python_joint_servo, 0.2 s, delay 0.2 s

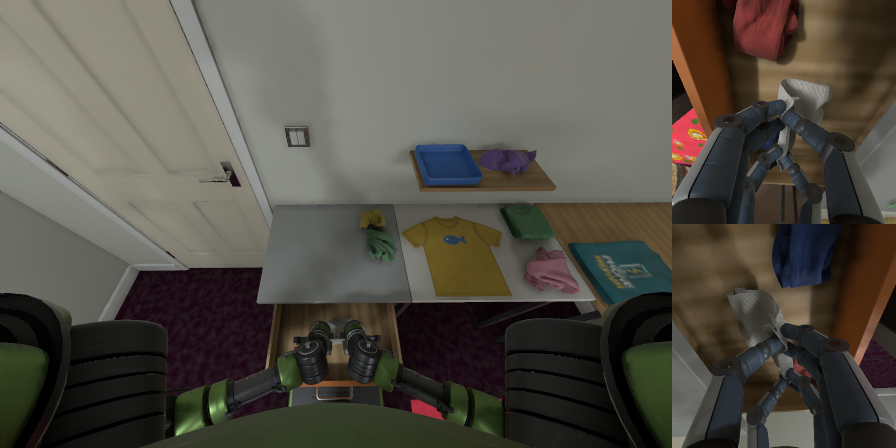R joints -67 -33 118 -38 -65 -101, 217 -42 814, 0 12 -99, -100 -2 -1, 0, tips 0 -9 145, 12 5 147, -12 3 147. L joints -69 -32 117 -38 -68 -99, 216 33 813, 1 -12 -99, 100 2 0, 0, tips 0 7 144, 12 -6 146, -12 -4 147. Torso joints 698. Base. Head 0 55. Camera 103 0 1693, 57 0 -82, 0 -100 0
right.servo_j([-1.166, -0.577, 2.054, -0.656, -1.141, -1.771])
right.gripper.move(0.000)
right.move_thumb(0.000, -0.009, 0.145)
right.move_index(0.012, 0.005, 0.147)
right.move_middle(-0.012, 0.003, 0.147)
left.servo_j([-1.198, -0.551, 2.038, -0.666, -1.185, -1.720])
left.gripper.move(0.000)
left.move_thumb(0.000, 0.007, 0.144)
left.move_index(0.012, -0.006, 0.146)
left.move_middle(-0.012, -0.004, 0.147)
torso.move(0.698)
base.move(0.000, 0.000, 0.000)
head.move(-0.001, 0.959)

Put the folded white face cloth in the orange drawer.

right.servo_j([-1.382, -0.587, 1.965, -0.719, -1.202, -1.525])
right.move_thumb(0.000, 0.021, 0.126)
right.move_index(0.012, -0.021, 0.132)
right.move_middle(-0.012, -0.022, 0.132)
left.servo_j([-1.403, -0.557, 1.947, -0.718, -1.242, -1.488])
left.move_thumb(0.000, -0.022, 0.126)
left.move_index(0.012, 0.015, 0.134)
left.move_middle(-0.012, 0.019, 0.133)
